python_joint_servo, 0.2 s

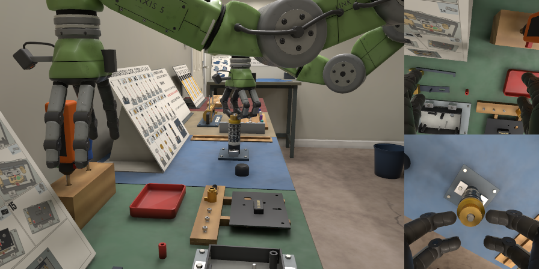R joints -6 -23 56 85 106 164 138, 421 -162 114, -1 0 -100, 90 -44 -1, 33, tips 18 -25 130, 18 24 130, -18 22 131, -18 -22 130. L joints 42 -36 92 58 115 154 -164, 344 435 178, 0 0 -100, 54 -84 0, 126, tips 18 74 147, 18 -74 147, -18 -74 147, -18 74 147. Torso joints 796. Base. Camera -80 744 306, 56 -80 -23, -82 -58 -1
right.servo_j([-0.104, -0.400, 0.973, 1.482, 1.848, 2.860, 2.410])
right.gripper.move(0.033)
right.move_thumb(0.018, -0.025, 0.130)
right.move_index(0.018, 0.024, 0.130)
right.move_middle(-0.018, 0.022, 0.131)
right.move_ring(-0.018, -0.022, 0.130)
left.servo_j([0.734, -0.621, 1.614, 1.015, 2.003, 2.688, -2.868])
left.gripper.move(0.126)
left.move_thumb(0.018, 0.074, 0.147)
left.move_index(0.018, -0.074, 0.147)
left.move_middle(-0.018, -0.074, 0.147)
left.move_ring(-0.018, 0.074, 0.147)
torso.move(0.796)
base.move(0.000, 0.000, 0.000)

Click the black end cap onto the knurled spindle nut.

right.gripper.move(0.030)
right.move_thumb(0.018, -0.023, 0.131)
right.move_middle(-0.018, 0.023, 0.131)
